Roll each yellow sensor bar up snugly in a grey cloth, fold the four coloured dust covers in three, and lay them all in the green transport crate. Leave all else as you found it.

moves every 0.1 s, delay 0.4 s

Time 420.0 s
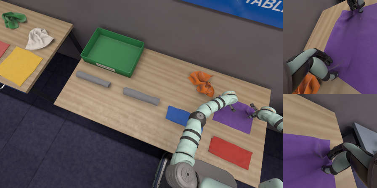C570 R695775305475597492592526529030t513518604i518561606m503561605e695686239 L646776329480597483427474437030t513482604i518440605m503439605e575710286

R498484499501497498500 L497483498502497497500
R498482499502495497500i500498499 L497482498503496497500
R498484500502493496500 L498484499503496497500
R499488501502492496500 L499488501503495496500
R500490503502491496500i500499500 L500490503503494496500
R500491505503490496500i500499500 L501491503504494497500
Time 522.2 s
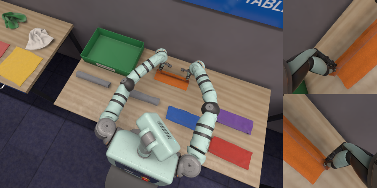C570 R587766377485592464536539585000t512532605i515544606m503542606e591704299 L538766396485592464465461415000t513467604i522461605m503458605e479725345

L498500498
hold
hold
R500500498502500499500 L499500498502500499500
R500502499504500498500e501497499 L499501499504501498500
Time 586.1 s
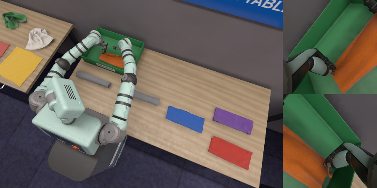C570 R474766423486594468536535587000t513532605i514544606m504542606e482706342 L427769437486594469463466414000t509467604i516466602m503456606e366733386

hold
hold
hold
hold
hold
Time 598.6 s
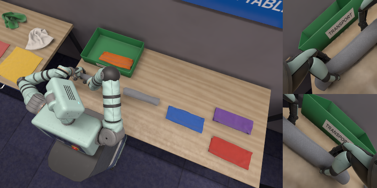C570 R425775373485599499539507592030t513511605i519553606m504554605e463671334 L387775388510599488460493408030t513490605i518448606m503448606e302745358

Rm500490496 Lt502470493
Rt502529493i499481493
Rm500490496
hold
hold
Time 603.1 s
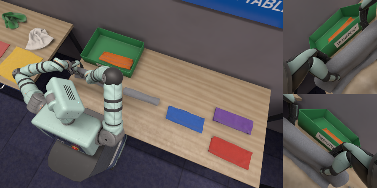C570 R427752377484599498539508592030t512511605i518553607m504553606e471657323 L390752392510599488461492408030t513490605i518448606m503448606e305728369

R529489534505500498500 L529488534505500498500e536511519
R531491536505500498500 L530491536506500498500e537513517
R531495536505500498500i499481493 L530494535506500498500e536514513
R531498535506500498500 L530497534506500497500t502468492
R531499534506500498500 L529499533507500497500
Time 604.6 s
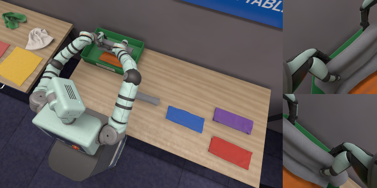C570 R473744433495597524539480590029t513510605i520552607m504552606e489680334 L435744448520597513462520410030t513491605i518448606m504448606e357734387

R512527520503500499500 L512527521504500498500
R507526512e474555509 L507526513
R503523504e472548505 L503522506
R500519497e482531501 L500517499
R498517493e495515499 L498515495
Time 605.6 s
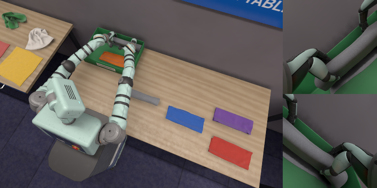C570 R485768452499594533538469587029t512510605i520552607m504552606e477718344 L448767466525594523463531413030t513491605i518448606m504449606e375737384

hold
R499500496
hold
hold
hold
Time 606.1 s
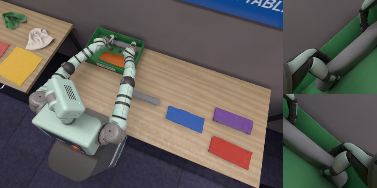C570 R484773450499594534538469587029t512511605i521552607m504553606e479717343 L447773464525594523463532413030t514490605i518448606m504449606e373740383

hold
hold
hold
hold
R499498493t503531493 L498497497t501468493m500510496
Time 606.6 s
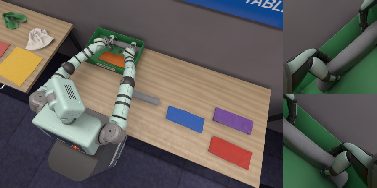C570 R484773450499594534538469587029t512511605i521552607m504552606e479718343 L447773464525594523463531413030t513491605i518448606m504448606e373740383

R498497492t502523496i497491496m499498498 L498497496500500501500t501477496i499508497m500502498
R498497493t501508499i498508499m499510499 L498498496t500491499i499492499m500489499
Rt500498500i499517499m499516500 Lt499501499i500482499m500482499
Rt501495499i498517498m500516499 Lt499504499i500483498m500483499
Rt500492500i498514499m500512500 Lt499507500i500486499
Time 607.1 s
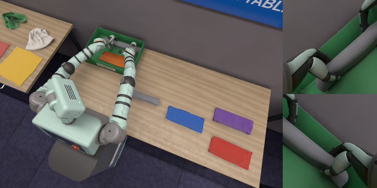C570 R484773450499594534538469587029t512511605i520552607m504553606e480717343 L447773464525594523463531412030t514490605i518448606m504448606e372740383

Rt500496500i499505500m500505500 Lt499504500i500495500m500496500
Rt500499500i500501500m500501500 Lt500501500
Li500502500
Ri500499500
hold
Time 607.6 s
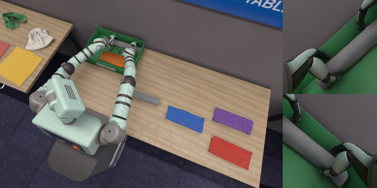C570 R484773449499594533537469588052t513507605i517572605m503572605e480715343 L446773464524594523463531413052t512492604i518428605m504429605e372741383

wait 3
L499497497
hold
hold
R499493495 L499494498
R499487495 L500488498
R499480495 L500481498500500499500
R499477494 L499477497499500499500
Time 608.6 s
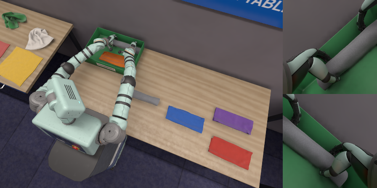C570 R484773449499594533537469588051t513508604i518571605m503571605e480715343 L446773464524594523463531413050t513492604i518430605m504429605e371741383

R498475492 L499476495498500500500
R497476491498500500500 L498476494498500501500
R497480491497500501500 L498480494
R498486492 L498486494499500501500
R499492495 L498492496499500501500
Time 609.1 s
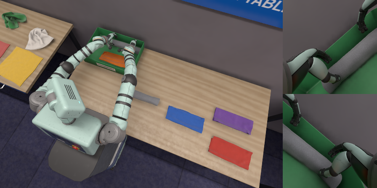C570 R484765448499594533537469588051t513508604i518571605m503571605e484705342 L446765463525594522463530412050t513492604i518430605m504429605e370738384

hold
hold
hold
L500497498
R499498496
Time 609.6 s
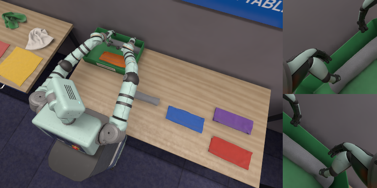C570 R483758446498595531538472588051t513508604i518571605m503571605e486700341 L445758461524595520463528411050t513492604i518430605m504429605e369736385

R499498495
hold
hold
R498491489497500501500t500498500i500502500m500502500 L498492490498500501500t500502500i500498500m500499500
R496484480495500502500t500496500i500504500m500504500 L496485481495500502500t500504500i500496500m500496500
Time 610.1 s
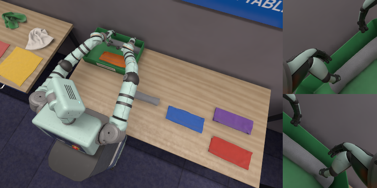C570 R483758446498595531538472588051t513508604i518571605m503571605e486699341 L445758461524595520463528411050t513492604i518430605m504429605e369736385

R495477470493500503500 L496478471493500503500e493493503
R495475462491500504500 L497475463491500503500
R497480458492499504500 L498480459492500503500
R499487457493499503500 L500487458493500503500
R504491456494500502500 L504492457494500503500
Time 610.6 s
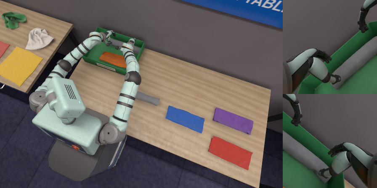C570 R481752438496597525538479590056t513505604i518574605m503574605e491690337 L444753454521597514462521410056t513495604i518427605m504426605e366735386

R508493455494500502500e520479475 L508493456495501502500
R512494454495500502500e521481473 L512494454495501502500
R515494453496500502500e523485471 L515495454496500502500
R518495453496500502500e526490468 L519494453496500502500
R519498453495500502500e531501466 L520496453496500502500
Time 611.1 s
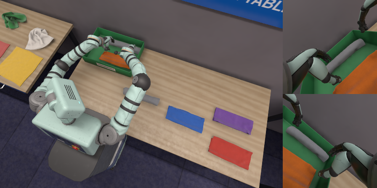C570 R481746418491598515539490592058t513504604i518575605m503575605e500677326 L444746434517598504461510408058t513496604i518426605m504425605e364736386

R520497454496500501500e530503464 L521497454497500501500
R521498455496500501500e526503463 L521498455497500501500
R520498455e526507460 L520497455497500501500
R520499455497500501500e526513458 L519499456497500501500
R522501455496500501500 L522501456497501501500
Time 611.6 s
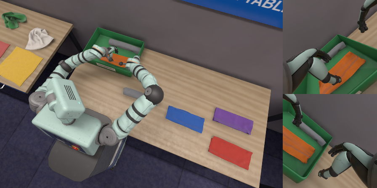C570 R492744390488599508539497592058t513504604i518575605m503575605e518670304 L455744406514599497461503408058t513496604i518426605m504425605e373736384

R525504455e520518454 L525503456497501501500
R526506456497500501500e518524452 L526505456497500501500
R527508457497500501500 L526507457
R523510459 L523509459498500500500e524485491
R518512462498500500500 L517512462e517477495
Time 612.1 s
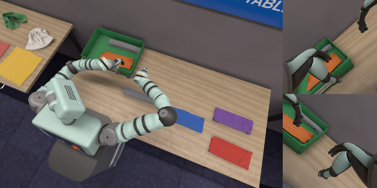C570 R504745366486599504539502592058t513504604i518575605m503575605e531676278 L467745382512599493461498408058t513496604i518426605m504425605e387733380

R511517467 L509517468499501500500e513490494
R505521472 L504521474
R501523480499500500500 L501522481
R499521487 L499521487
R498513494 L498512493
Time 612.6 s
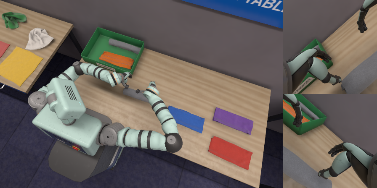C570 R515752344485599501539504592058t513504604i518575605m503575605e534688253 L479753360511599491461495408058t513496604i518426605m504425605e399726375

L498502498
R499498499
hold
hold
hold
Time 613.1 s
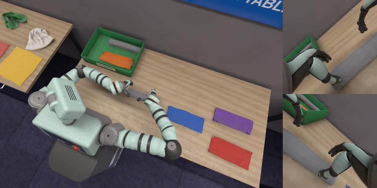C570 R516762338485599501539505592058t513504604i518575605m503575605e534691249 L479761354511599490461495408058t513496604i518426605m504425605e400731373

R499498501 L498499500
R498498502 L498499501
R498498502
hold
hold
hold
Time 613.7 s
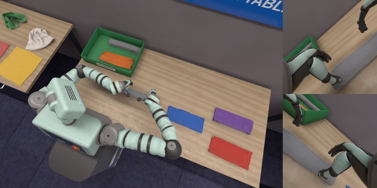C570 R516761339485599501539505592058t513504604i518575605m503575605e534691250 L479762355511599490461495408058t513496604i518426605m504425605e400731373

R501503499t500503500i500499500m500499500 L501503500t500498500i500501500m500502500
R503508500t500508500i500496500m500498500 L503508501
R504513501t500503500i500499500m500499500 L504513501500499500500
R505517501t500499500i500499500m500498500 L504516501i500501500
R502519500t500497500m500499500 L502518500
R500519499501500500500 L500519499
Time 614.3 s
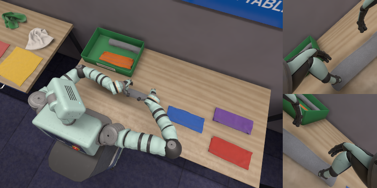C570 R516762339485599501539505592058t513504604i518574605m503575605e534691250 L479762355511599490461495408057t513495604i518426605m504425605e400732373

R499515499502500499500 L498515499501500499500
R499510499 L498512499
R499504500 L499506500
R499500500
L499498499501500500500
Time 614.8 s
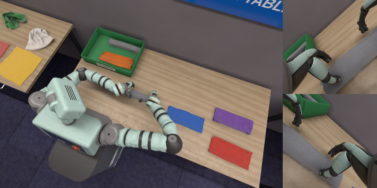C570 R518773339485599501539505592054t513506604i518573605m503573605e536691256 L481773355511599490461495408055t513495604i518427605m504427605e400739370

Lt500499501
hold
Rt500503500i500498500m500497500 Lt500496500i500504500m500503500
Rt500505500i500495500m500495500 Li500506500m500505500
Rt500505500m500495500 Lm500505500
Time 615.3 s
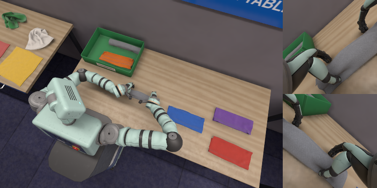C570 R518776340486599502539504592054t513506604i518573605m503573605e536692257 L481776355511599491461496408055t513494604i518427605m504427605e400739370

Rt500505500i500495500m500495500 Lt500496500i500505500m500505500
Rt500505500i500495500m500495500 Lt500495500i500505500m500505500
Ri500495500m500495500 Li500505500m500505500
Rt500504500i500495500m500495500 Lt500496500i500505500m500505500
Rt500504500i500495500m500495500 Lt500496500i500504500m500505500
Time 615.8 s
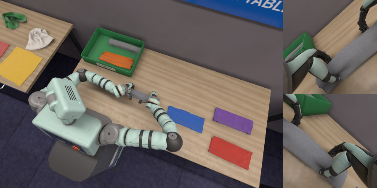C570 R518776340486599502539504592047t513509604i518568605m503568605e536692257 L481776355511599491461496408047t513491604i518433605m504432605e400739370

Rt500504500i500495500m500495500 Lt500496500i500504500m500505500
Rt500505500i500494500m500495500 Lt500495500i500504500m500505500
Ri500494500m500494500 Li500504500m500505500
Rt500501500i500493500m500494500 Lt500498500i500505500m500506500
Ri500492499m500493499 Lt500499500i500505500m500506500
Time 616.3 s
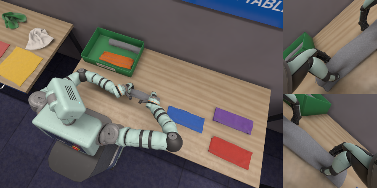C570 R518776340486599502539504592036t513513605i517561605m503561605e536692257 L481776355511599491461496408036t513487605i518439605m504439605e400739370

Ri500491499m500493499 Li500506500m500507499
Rt500502500i500491499m500493499 Li500506500m500508499
Ri500497499m500493499 Lt500498500i500507500m500508499
Rt500502499m500493499 Li500508499
Rt500501500m500493499 Lt500498500i500509499m500502499
Rt500506500i500494499m501497499 Lt500499500i500509499
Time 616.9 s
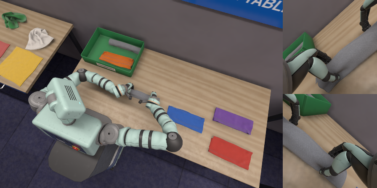C570 R518775340486599502539504592034t513508605i518555606m503555606e536691257 L481776355511599491461496408034t513490605i518444606m504444606e400739370

Rt501516499i500489497m501495497 Lt500491499i499508497m500505497
Rt502525497i499485495m501493496 Lt501481498i499513495m500508497
Rt502526496i499485494m500492496 Lt502473496i498516492m500509496
hold
Rt502527496i499484494m500491496 Li498517493m500509497
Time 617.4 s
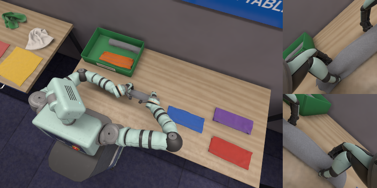C570 R518776340486599502539504592035t512505605i518553605m503551606e536692257 L481776355511599491461496408034t512494605i519448607m504447606e400739370

hold
L498499500
Lt501473496i501516494m501510496
hold
hold
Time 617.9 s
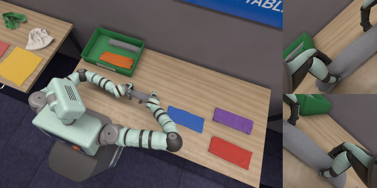C570 R518775340486599502539504592033t512506604i518551605m503551605e536692257 L481775355511599491461496408032t513494604i516450605m503449605e400739370

Ri499483494
hold
hold
hold
Rm501490497
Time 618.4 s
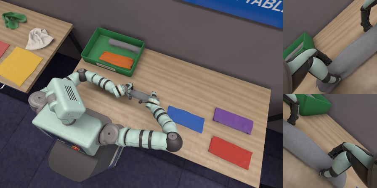C570 R518776340486599502539504592033t512506604i517552605m503551605e536692257 L481775355511599491461496408032t513494605i517451606m503449606e400739370

hold
hold
Rt502528496m500490496
hold
hold
Ri500482493
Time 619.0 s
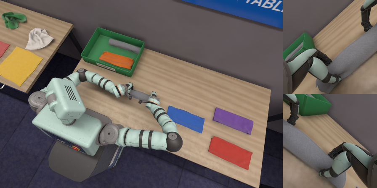C570 R518775340486599502539504592033t512506604i516551606m504551606e536692257 L481775355511599491461496408032t513494605i517451606m503449606e400739370

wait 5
R499488500 L499489500
R499476500499501500500 L499477500499500500500
R498464500 L498464501
R496455501499500500500 L496456502499501500500t501472495i500517493
R492451507 L492451506
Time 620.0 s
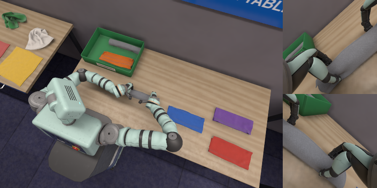C570 R518774340486599502539504592033t512506604i516551606m503551606e536691256 L481774355511599491461496408032t513494605i517450606m503449606e400739370

R488453514 L488452513m500511496
R485463520t502528495m501489495 L485462519e488473514
R482474524 L482474524e482483514
R478481529501501500500 L478481529500499500500i499517493e477494514
R474485533t502528495 L474485533501499500500t501471495
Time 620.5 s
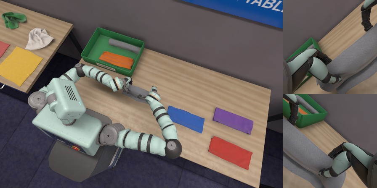C570 R516751343486599501539505592032t512506605i516551606m503551606e534689252 L479752359511599490461495408032t513494604i517451606m503449606e399725375

R471488537502500499500 L471488537502500499500
R470490540503500499500t502528495 L470490541502500499500
R471492542503500499500i501482493 L470493543502500500500
R474494542503500499500 L473495542503500500500e471513506
R476497542504500499500 L476496541503499499500
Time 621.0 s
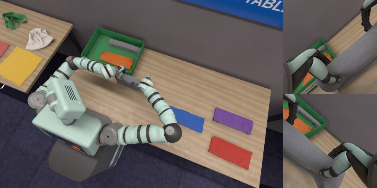C570 R504742360486599502540504592031t512507604i516551606m504550606e533680273 L467742376512599491461497408032t512495604i513451605m502450606e385721383

R478498541504499499500t501529495 L478498541503499499500
R479499542504499498500m499489496 L479499542504500499500
R479500543505500498500i495482493 L480499543504500498500
R480500544505500499500 L480499543504499498500
R483500544505500499500i496481493 L482500543504499498500
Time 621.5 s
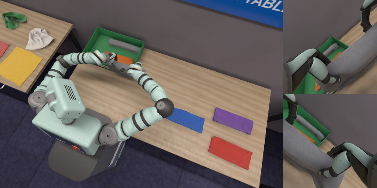C570 R490740384488599506540499592031t514506604i521551606m504550606e524675298 L453740400514599496460501408032t512495604i513451605m502450606e369726387

R486500544505500498500t502530495 L486500544505500498500
R490501543505500498500i500480492 L489501543505500498500
R494502543506500498500m502488495 L493501543505499498500m502511495
R498504544506500498500 L498503544505499498500
R501510546506500498500 L501508545505500498500
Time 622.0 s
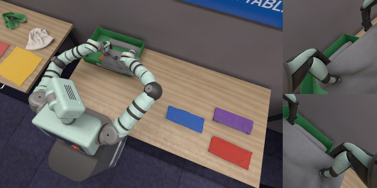C570 R481741410491599513540492591031t513506605i517551607m502550607e511679319 L444741425517599503460509409032t512495604i513451605m502450606e360730388

R503515547506500498500 L502513545505500498500
R503521538505500498500t501531494 L502520537505499498500
R503526526 L502525525
R503526513e481528512 L502524512
R502524503e489521507 L502522503501500499500
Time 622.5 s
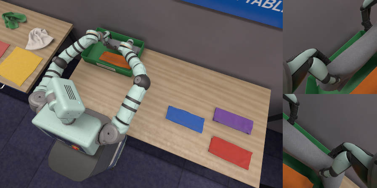C570 R480745435494598521539483590031t513506605i517550607m504549607e497693335 L443746451520598510461517410032t512495604i514452605m504451606e365729387

R501520497e495516503 L500519497
R499517493 L499516493
R497516490 L497515491
R497516490 L497516491
R497515491 L497516491
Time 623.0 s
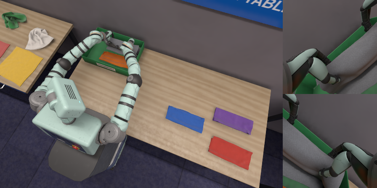C570 R481760443495597524539480590031t513506605i517550607m504549607e490705340 L444760459521597513461520410032t512495604i514452605m504451606e368734386

R498515491 L497515491
R497516490 L497515491
R497514490 L497514492
R497510493500499500500 L498511494
hold
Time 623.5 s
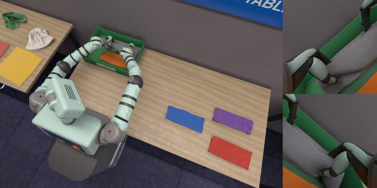C570 R479769440496597524539479590031t513506605i517550607m504549607e492707339 L442770455521597513461521410032t512495604i514452605m504451606e364740384

Li503518493
L500502500
hold
R500500499
hold
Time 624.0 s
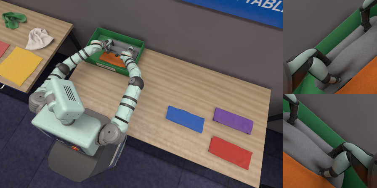C570 R478773437495597524538480590032t512505604i517551607m504550607e493709339 L442773453521597513461520410032t513495604i514451606m504450606e363743383

hold
Lt501469495
hold
hold
hold
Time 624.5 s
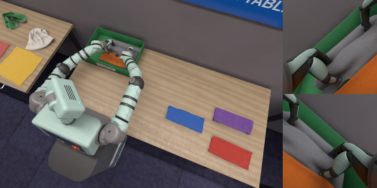C570 R478773438495597524538480590032t511504604i517550606m504549607e493709339 L442774453521597513461520410032t514496604i517452606m504451606e362743383

hold
hold
hold
hold
hold
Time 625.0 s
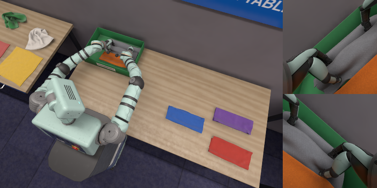C570 R478773438495597524538479590032t511504604i517550606m504549607e493709339 L441774453521597513461520410032t514496604i517452606m504451606e362743383

hold
hold
hold
hold
hold
